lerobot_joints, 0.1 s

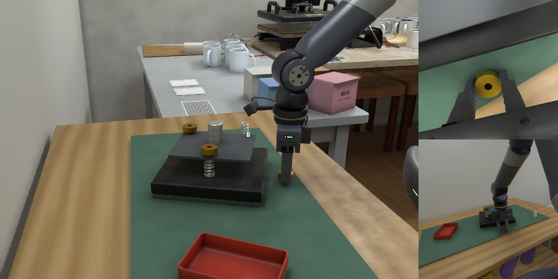R joints -19 37 96 -1 47 19, 459 136 28, 0 -1 -100, 1 -100 1, 32. Torso joints 535. Base. Camera 465 999 444, 17 -91 -37, -98 -18 0
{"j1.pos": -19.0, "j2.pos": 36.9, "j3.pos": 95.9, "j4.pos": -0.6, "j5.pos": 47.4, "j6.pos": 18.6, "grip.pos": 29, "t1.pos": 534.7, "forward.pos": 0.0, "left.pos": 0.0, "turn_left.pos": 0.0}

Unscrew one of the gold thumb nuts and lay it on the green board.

{"j1.pos": -18.9, "j2.pos": 37.4, "j3.pos": 96.0, "j4.pos": -0.6, "j5.pos": 46.7, "j6.pos": 18.8, "grip.pos": 0, "t1.pos": 534.8, "forward.pos": 0.0, "left.pos": 0.1, "turn_left.pos": 0.0}
